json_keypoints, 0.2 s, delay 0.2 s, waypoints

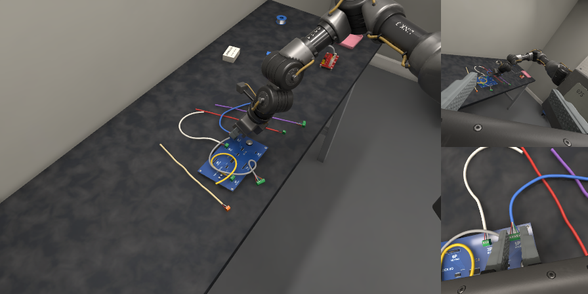R 388 -632 38, 34 -35 -87, -71 -70 0, 17. L 477 117 468, -17 -98 -7, -94 14 31, 110. Camera 617 120 832, -16 -65 -74, -98 19 4
{"right": {"points": [347.5, -590.4, 142.5, 401.7, -618.8, 37.6, 375.0, -644.9, 37.6]}, "left": {"points": [497.1, 234.6, 475.9, 416.0, 125.5, 487.7, 538.2, 107.6, 447.3]}}

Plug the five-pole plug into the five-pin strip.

{"right": {"points": [347.4, -590.9, 130.7, 395.4, -624.8, 25.6, 381.1, -639.1, 25.6]}, "left": {"points": [497.6, 233.6, 475.2, 416.4, 124.5, 487.0, 538.7, 106.6, 446.6]}}
